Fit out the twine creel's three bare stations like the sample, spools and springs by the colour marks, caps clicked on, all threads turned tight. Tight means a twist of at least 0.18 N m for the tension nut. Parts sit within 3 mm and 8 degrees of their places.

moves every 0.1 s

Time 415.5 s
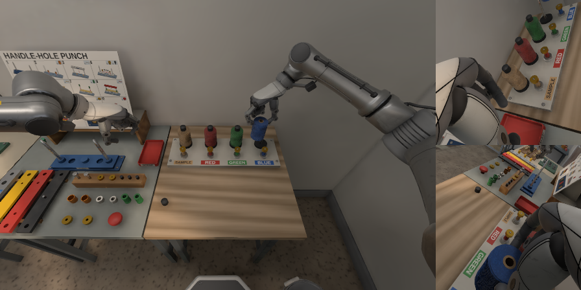C548 R540614379501599486401499490030t514518625i516581624m507549567r488547560e611575318 L425611354500600500430500429024t515477622i517421624m507453580r489457571e355529272 E500548

R527491539
R523496534501501499500
R517502524
R510507514
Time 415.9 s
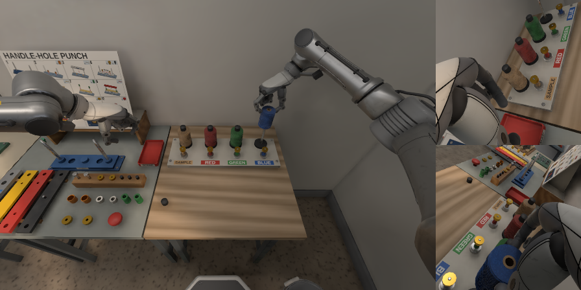C548 R548613391500599486400499491030t514518625i516581624m507549567r488547560e603571323 L425611354500600500430500429024t515477622i517421624m507453580r489457571e355529272 E500548

R505506506
hold
hold
hold
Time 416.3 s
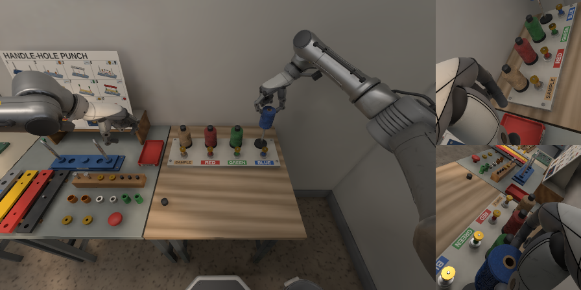C548 R549615393501599486400500491030t514518625i516581624m507549567r488547560e602571324 L425611353500600500430500429024t515477622i517421624m507453580r489457571e355529272 E500548

R500500498499501500500
R499501498499501501500
R499502498499500501500
R500504498
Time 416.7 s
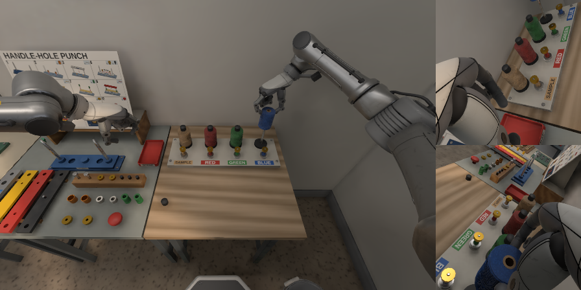C548 R549616393500599485400499491030t514518625i516581624m507549567r488547560e602572324 L425611354500600500430500429024t515477622i517421624m507453580r489457571e355529272 E500548

R501504498
R501505498
R501505499
R500507499
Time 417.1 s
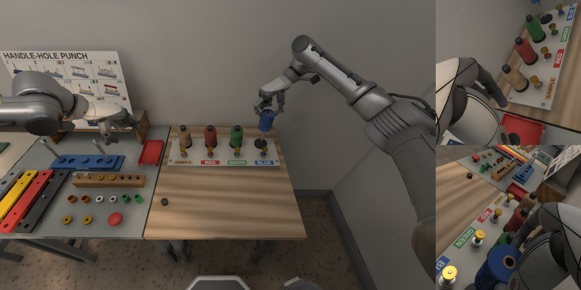C548 R549619393500599485400499491030t514518625i516581624m507549567r488547560e601573324 L425611354500600500430500429024t515477622i517421624m507453580r489457571e354529272 E500548

R500509499
R500513498
R500517498
R501522499e493507501
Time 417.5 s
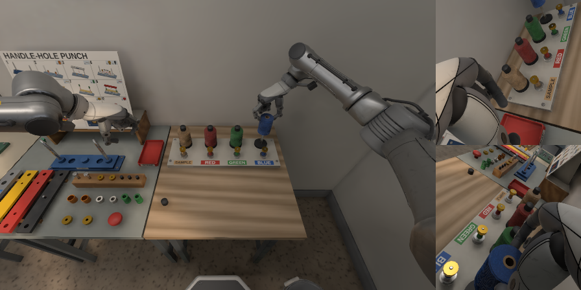C548 R549625393500599485400499491031t514518624i516581624m507549567r488547560e600576323 L425611354500600500430500429024t515477622i517421624m507453580r489457571e354529272 E500548

R501529499
R500533499
R500532499
R500525499
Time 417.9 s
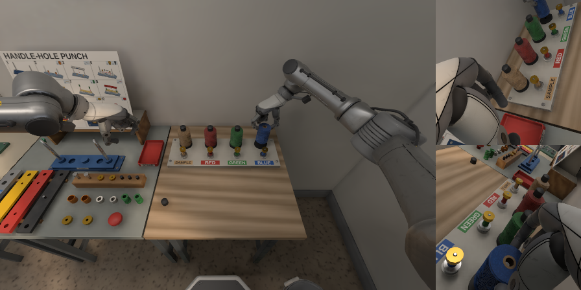C548 R549638393500599484400499491031t514518624i516581624m507549567r488547560e598581323 L425611354500600500430500429024t515477622i517421624m507453580r489457571e354529272 E500548

R500517499
R501510498
R501505498
R500502499t501508499i501494499
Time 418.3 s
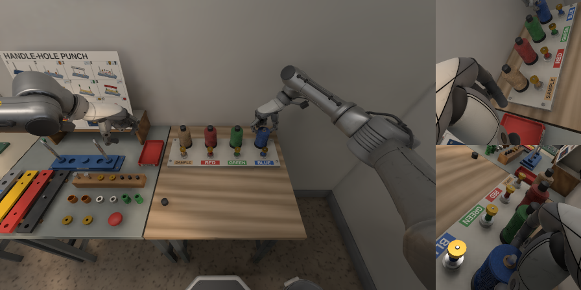C548 R549642393500599485400499491031t514518624i516581624m507549567r488547560e596583323 L425611354500600500430500429024t515477622i517421624m507453580r489457571e355529272 E500548

R500500499t500502500i500498500
Rt500500501i500501500
Rt500499501
R501499499t500499502i500501500
Ri500501501
Rt499498503i499503503
Rt499495505i500507507m500499504r500498503
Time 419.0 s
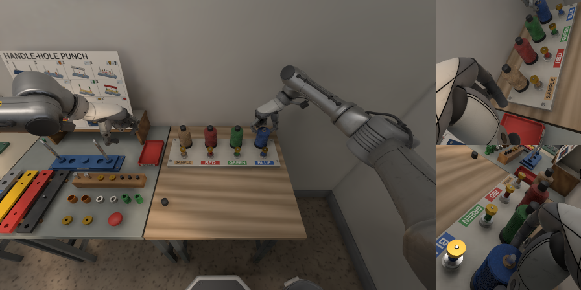C548 R549642393500599485400499491035t514516627i516584625m507549567r488547560e596583323 L425611354500600500430500429024t515477622i517421624m507453580r489457571e355529272 E500548

Rm500498507r500499505
Rt499498501m500498508r501499506
Rm500499508r501499506
R500492498t500500498r500499505
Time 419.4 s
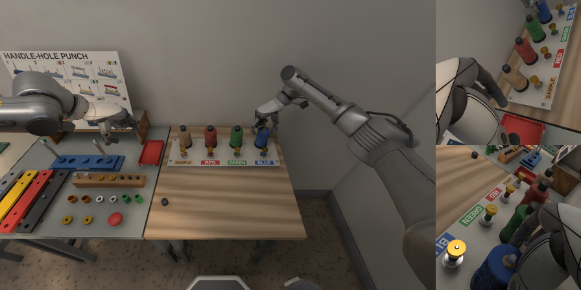C548 R549642393500599485400499491040t513512630i516590631m507546576r489545567e596583323 L425611354500600500430500429024t515477622i517421624m507453580r489457571e355529272 E500548

R500482498t500500499i500499500m500501504r500498504
R497474496500501500500r500499503
R493473492500502500500t500501499i500499499
R482476485501504500500t501504496i500496496e514494496
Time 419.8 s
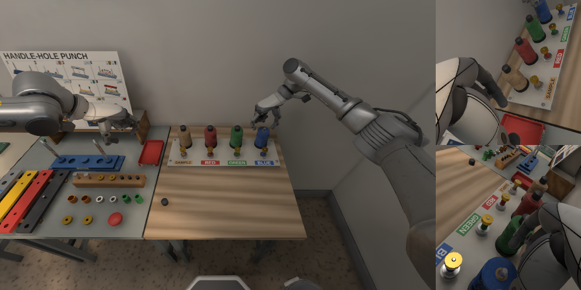C548 R547634392500599485400499492040t513512629i516589631m507547580r489544571e600581322 L425611353500600500430500429024t515477622i517421624m507453580r489457571e355529272 E500548

R472480478501506500500t502507493i500493493
R463485472501508500500t502509494i500491494
R458489468502509500500t502509497i501490497
R455493466502509500500t501507499i500497499
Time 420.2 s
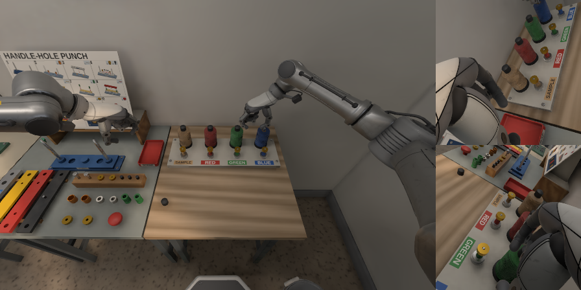C548 R533627382500599488400501503025t515522622i517579624m507547580r489544571e607581318 L425611354500600500430500429024t515477622i517421624m507453580r489457571e354529272 E500548

R455497465502509500500i501497500
R454500466502509501500t498494503i500497499
R455502466502509501500t498491503i500499500
R455503466502509501500t500496499i500499500
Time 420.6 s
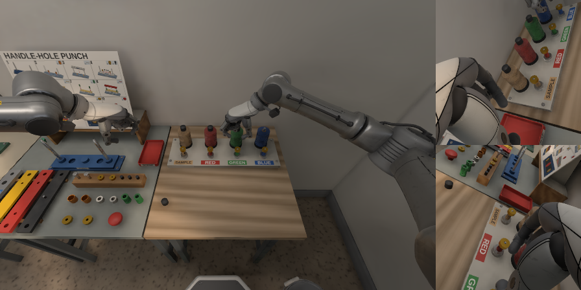C548 R514627368500600490401501516025t514520625i517575623m507547580r489544571e607586316 L425611354500600500430500429024t515477622i517421624m507453580r489457571e355529272 E500548

R455504466502509500500t501502497
R455506466502509500500t501504498
R455508466502510500500t501505500
R456509466502510500500t500502500i500498500
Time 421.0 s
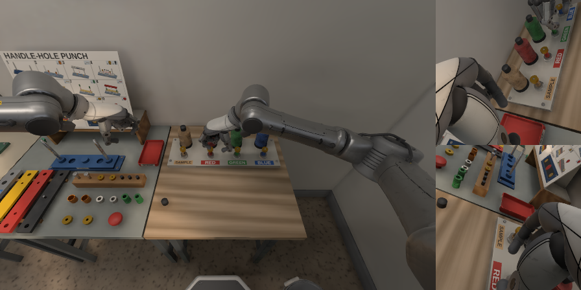C548 R496630355499600493404501529023t515522622i517576623m507547580r489544571e600593317 L425611354500600500430500429024t515477622i517421624m507453580r489457571e355529272 E500548

R456510466502509500500t500505499i501494498m500500498r500500498
R456513467502508500500t500502500i500501500m500499500r500499500
R457515467502509500500m500500501r500500501
R457516468502509500500t500501500i499503501m500500501r500500501
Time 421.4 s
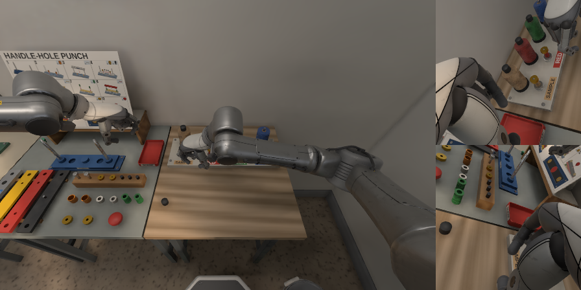C548 R480634344499600495408501540018t516526622i518573623m507547579r489543571e585604317 L425611354500600500430500429024t515477622i517421624m507453580r489457571e355529272 E500548

R458519468502509500500
R460523469503508499500
R462526470503508499500
R466530474502507500500
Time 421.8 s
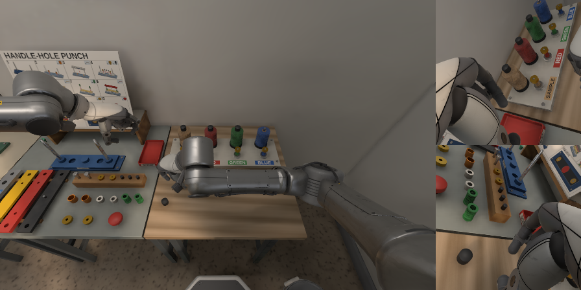C548 R460644330500600498415501552019t516526622i517575623m507547580r489543571e568616312 L425611354500600500430500429024t515477622i517421624m507453580r489457571e355529272 E500548

R473533478502506500500
R483532485
R492527492501501500500
R498517497
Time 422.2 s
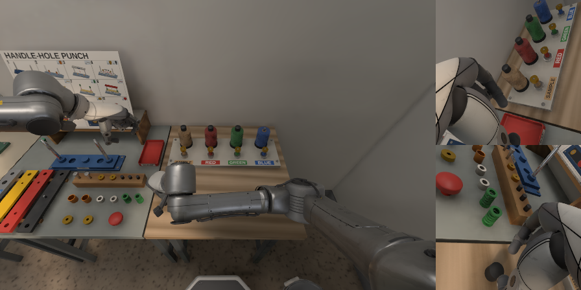C548 R452657324500600500418500557019t516526622i517575623m507547580r489543571e560624306 L425611354500600500430500429024t515477622i517421624m507453580r489457571e355529273 E500548

hold
hold
hold
R501504499500501500500
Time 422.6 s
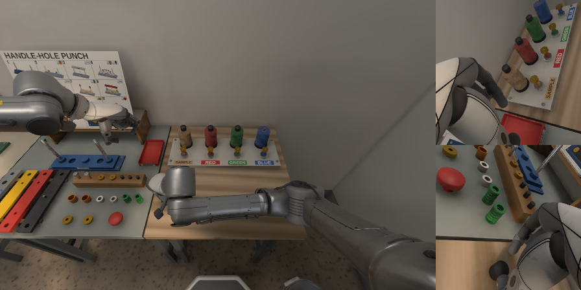C548 R452659324500600500418500557019t516526622i517575623m507547580r489543571e560625305 L425611354500600500430500429024t515477622i517421624m507453580r489457571e355529272 E500548

R502508500e501501500
R502510500
R501510500
R501508499
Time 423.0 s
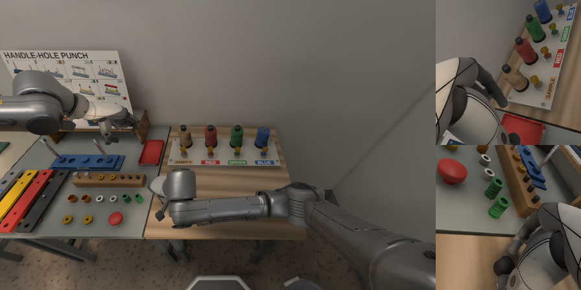C548 R452663324500600500418500558019t516526622i517575623m507547580r489543571e560625304 L425611354500600500430500429024t515477622i517421624m507453580r489457571e355529272 E500548

R501506499
hold
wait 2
Rt500503500i500497500
Rt501507500i501493500
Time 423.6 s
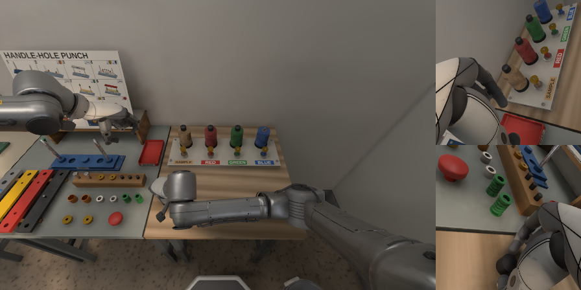C548 R452664324500600500418500558018t516527622i517575624m507547580r489543571e560626303 L425611354500600500430500429024t515477622i517421624m507453580r489457571e355529272 E500548

R500500499t501509500i501490500
Rt500501500i500498500
Rt500503499i501496498m500500498r500500498
Rt500506498i501494497m500500496r500500497
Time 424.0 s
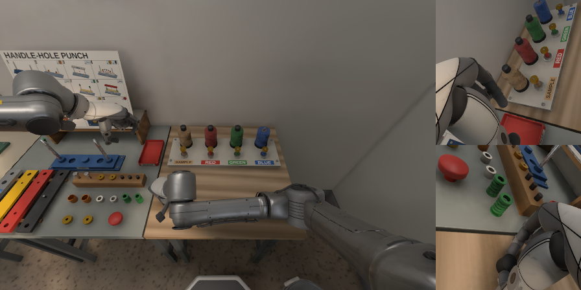C548 R452664324500600500418500558011t517531622i518570624m507547580r489543571e560626303 L425611354500600500430500429024t515477622i517421624m507453580r489457571e355529272 E500548

R501499499t500508498r500500497
Rt501508498i501494498m500500497r500500497
Rt500507498i501493498m500500497r500500497
Rt500507499m500500497r500500497
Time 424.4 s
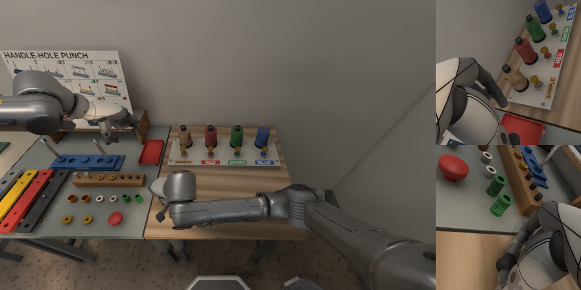C548 R452664324500600500418500558008t517533622i518568623m507547575r489544567e560626303 L425611354500600500430500429024t515477622i517421624m507453580r489457571e355529272 E500548

Rt500507499m500500497r500500497
Rt500507498m500500497r500501497
hold
R501496499t500507498m500500497r500501497
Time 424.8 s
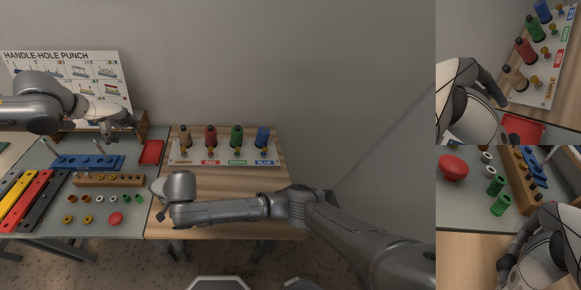C548 R452664324500600500418500558008t517533622i518568623m507547571r489544563e560626303 L425611354500600500430500429024t515477622i517421624m507453580r489457571e355529272 E500548

R501491499
R504484502
R510476506t500507498m500501498r500502499
R519470512
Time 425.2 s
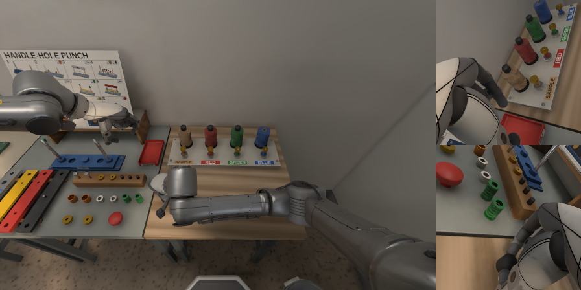C548 R453660325500600500418500558008t517533622i518568623m507547569r489545561e561624305 L425611354500600500430500429024t515477622i517421624m507453580r489457571e355529272 E500548

R529468519
R536469524e532478517
R540472526
R541475528
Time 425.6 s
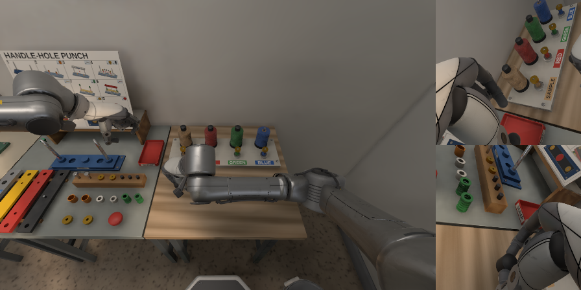C548 R467646334500600500418500558009t517533622i518568623m507548568r489547560e573617311 L425611354500600500429500429024t515477622i517421624m507453580r489457571e355529272 E500548

R542477529
R542478529
R543480529
R544482529
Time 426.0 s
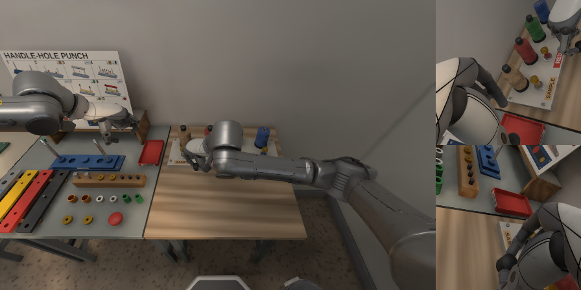C548 R483638346500600500418500558009t517533622i518568623m507548568r489547560e589608313 L425611354500600500430500429024t515477622i517421624m507453580r489457571e355529272 E500548

R544483529
R544483530
R544484530
R545485530
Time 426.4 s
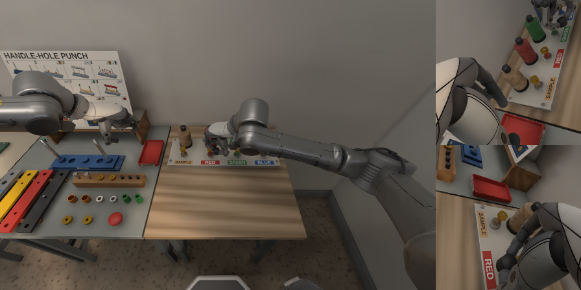C548 R501631359500600500418500558009t517533622i518568623m507548568r489547560e603599313 L425611354500600500430500429024t515477622i517421624m507453580r489457571e355529272 E500548

R545487530
R545488530
R545489530
R546491531
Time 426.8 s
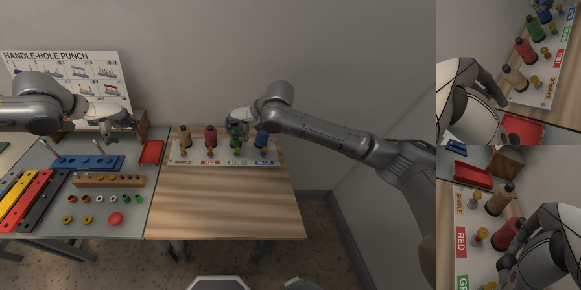C548 R519627372500600500418500557009t517533622i518568623m507548568r489547560e613590310 L425611354500600500430500429024t515477622i517421624m507453580r489457571e355529272 E500548

R546492531
R545495531
R545498530
R542503528
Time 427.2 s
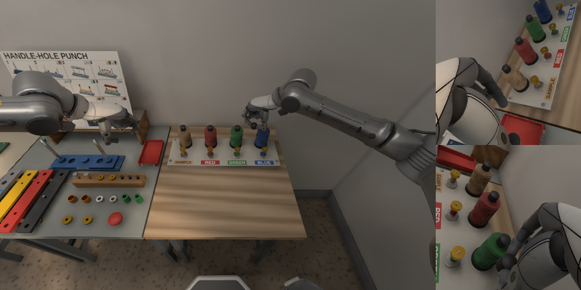C548 R537625385500600500418500557009t517533622i518568623m507548568r489547560e619583308 L425611354500600500430500429024t515477622i517421624m507453580r489457571e355529272 E500548

R536507523
R526511516
R515514509
R507511504e498502501
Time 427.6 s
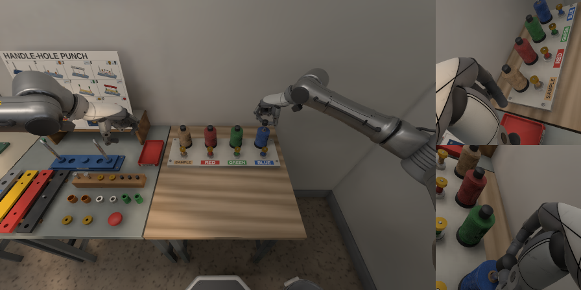C548 R549629393500600500418500558009t517533622i518568623m507548568r489547560e620583308 L425611354500600500430500429024t515477622i517421624m507453580r489457571e354529272 E500548

R502506500
hold
hold
hold
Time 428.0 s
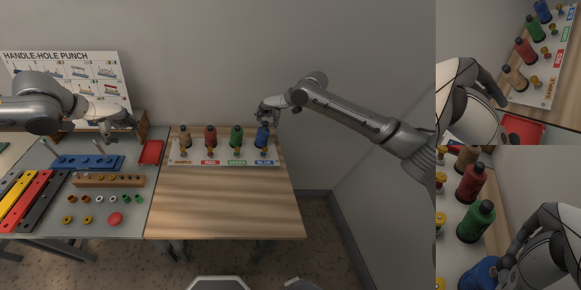C548 R549631393500600500418500558009t517533622i518568623m507548568r489547560e621583308 L425611354500600500430500429024t515477622i517421624m507453580r489457571e354529272 E500548

hold
R500499499
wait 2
R500501499
R500503500
R500505500
R500505499
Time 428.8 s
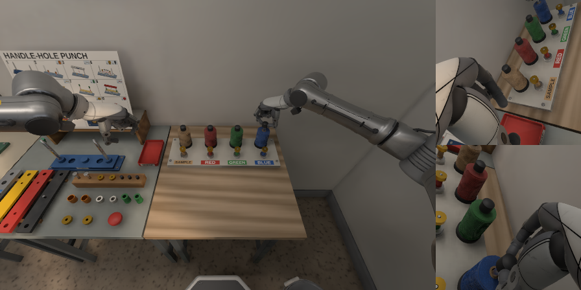C548 R549632393500600500418500558009t517533622i518568623m507548568r489547560e620583308 L425611354500600500430500429024t515477622i517421624m507453580r489457571e354529272 E500548

R501506498
R501506498
R501507499
R501507499
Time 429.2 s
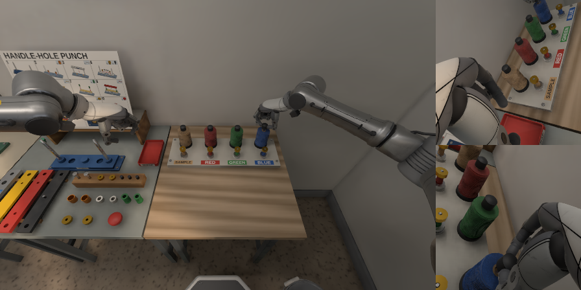C548 R549634393500600500418500558009t517533622i518568623m507548568r489547560e620585307 L425611354500600500430500429024t515477622i517421624m507453580r489457571e354529272 E500548

hold
R500502499
hold
hold
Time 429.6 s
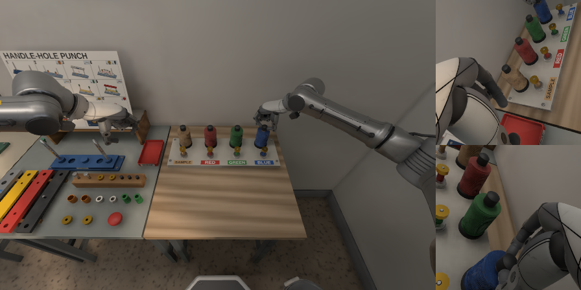C548 R549636393500600500418500558009t517533622i518568623m507548568r489547560e620586307 L425611354500600500430500429024t515477622i517421624m507453580r489457571e354529272 E500548

R500500499t500510497i501491496m500500501
Rt501518494i503483492m500500502r500499501
R500502499t502525490i505476487m500500501
R500503499t502525490
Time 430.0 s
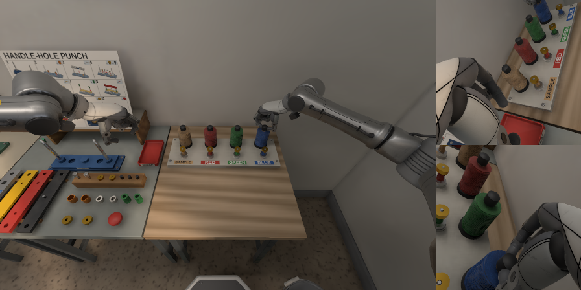C548 R549637393500600500418500558008t517534621i518567623m507548569r489546561e620586307 L425611354500600500430500429024t515477622i517421624m507453580r489457571e354529272 E500548

R500504499t503526489i505477487m500500499r500501499
R500504499t503526490
R500505499t503526490
R500506499t502526490
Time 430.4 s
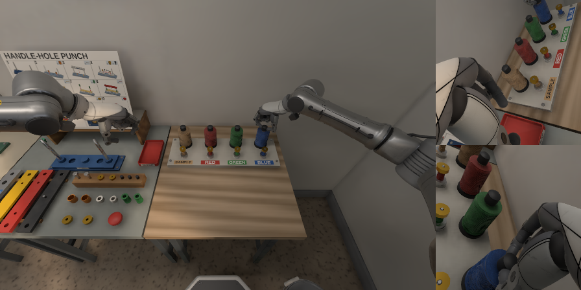C548 R549637394500600500418500558008t517533621i518566622m507548568r489547560e619586307 L425611354500600500430500429024t515477622i517421624m507453580r489457571e354529272 E500548

Rt502527490
Rt502527490
R500502499t502527490i504478489
R500499499t502527490
R500497499t502527490
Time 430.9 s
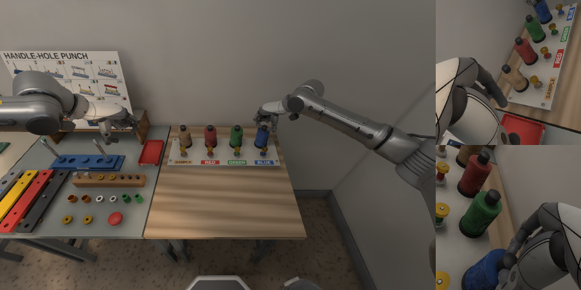C548 R549638394500600500418500558008t517533621i519566622m507548568r489547560e619586307 L425611354500600500430500429024t515477622i517421624m507453580r489457571e355529273 E500548

R499495499t502526490i503477488
Rt503526489i503477487
Rt503526489
Rt503526489
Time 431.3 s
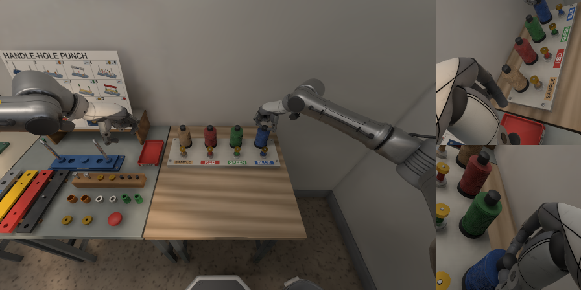C548 R549637393500600500418500558007t517534622i519566623m507548568r489547560e619586307 L425610354500600500430500429024t515477622i517421624m507453580r489457571e354529272 E500548

Rt503527489
Rt502520492i504482491
Rt500507498i501493498
R499497500t500499500i499500500
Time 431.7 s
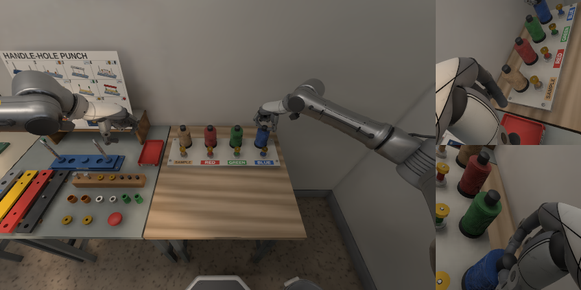C548 R549637393500600500418500558009t517533622i520567624m507548568r489547560e619586307 L425610354500600500430500429024t515477622i517421624m507453580r489457571e354529272 E500548

R499497499i498500500
R500496499t500500499i499501499
R500488499i500501499
R501479499t500499499i499503499
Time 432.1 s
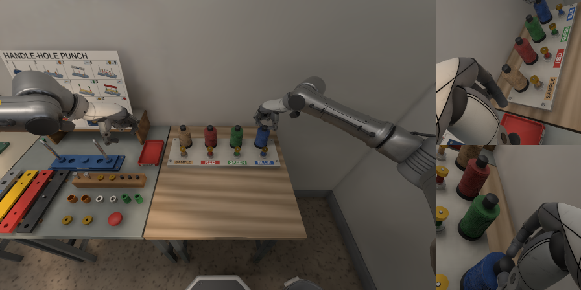C548 R549634393500600500418500558011t516531622i518568623m507548568r489547560e620585307 L425611354500600500430500429024t515477622i517421624m507453580r489457571e354529272 E500548

R505473495t499495500i499507500m500499503r500499503
R510472489500501500500t500498500i500503500m500500506r500497506
R518473480500503500500t499496500i499505500m500500506r500497507
R527474472500504500500t499494500i499506500m500500507r500498507
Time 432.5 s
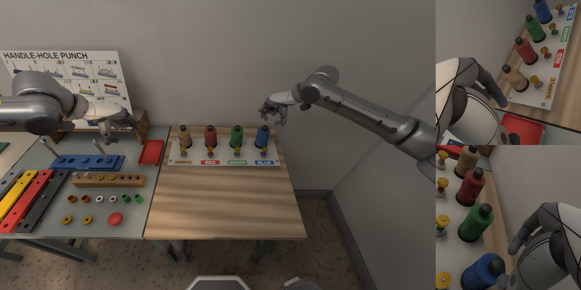C548 R554623388500600501420500560018t516527622i517574623m507548574r489544567e626580304 L425611354500600500429500429024t515477622i517421624m507453580r489457571e355529272 E500548

R533475466499504501500t499491501i499509501m500500506
R535477464499504501500t498489504i499510504m500499505r500500503
R536481463499504500500t498491506i499510506r500500502
R536483462499504500500t499493505e530475460
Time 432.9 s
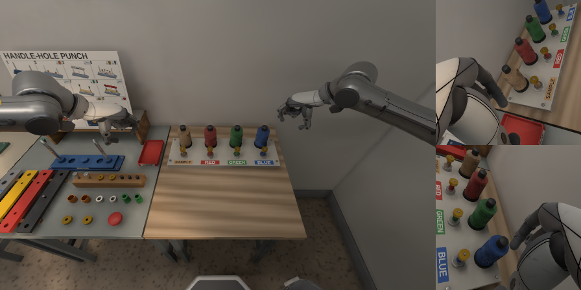C548 R568614374500600501424499564036t513514627i516587628m507547580r489543571e639572290 L425611354500600500430500429024t515477622i517421624m507453580r489457571e354529272 E500548

R536485462499504500500t499495503e528471458
R536487462499505500500
R533491466499504500500t500500499
R528494471499503500500t500501499
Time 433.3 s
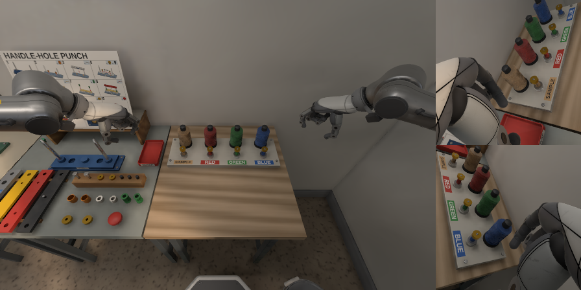C548 R582609360500600501427499569040t513512628i516589629m507547580r489543571e650560272 L425610354500600500430500429024t515477622i517421624m507453580r489457571e354529272 E500548

R521499478499502500500
R514502485499502500500
R507502492
hold
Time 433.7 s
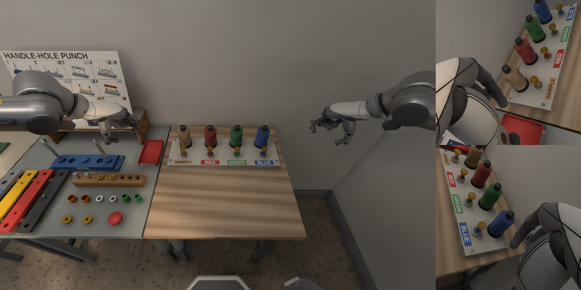C548 R587610355500600500429500571039t513513628i516589629m507547580r489543571e652554263 L425610354500600500430500429024t515477622i517421624m507453580r489457571e354529273 E500548

hold
hold
hold
hold
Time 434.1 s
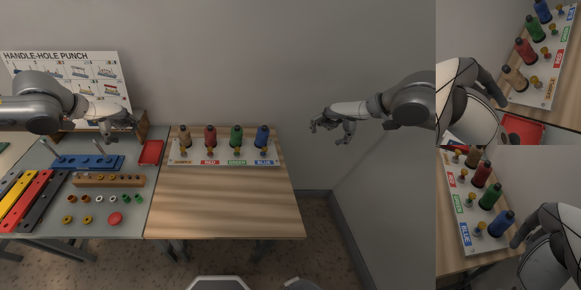C548 R587610355500600500429500570039t513513628i516589629m507547580r489543571e652554263 L425610354500600500430500429024t515477622i517421624m507453580r489457571e354529272 E500548

hold
hold
hold
hold
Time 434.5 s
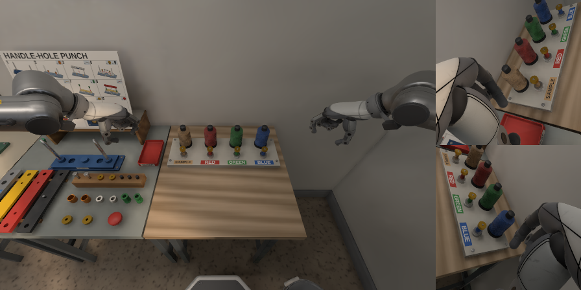C548 R587610355500600500429500570039t513513628i516589629m507547580r489543571e652554263 L425610354500600500430500429024t515477622i517421624m507453580r489457571e354529272 E500548

done
